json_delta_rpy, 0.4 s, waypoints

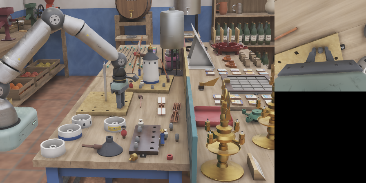R 532 268 34, 0 0 -100, -26 -97 0, 31. Base. Camera 795 -1416 647, -10 95 -31, 99 10 -3

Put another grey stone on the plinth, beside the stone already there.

{"arm": {"position": {"x": -0.1, "y": 0.0, "z": 8.2}, "rotation": {"roll": 0.0, "pitch": 0.0, "yaw": -0.5}}, "base": {"forward": -0.1, "left": 0.0, "turn_left": 0.0}}
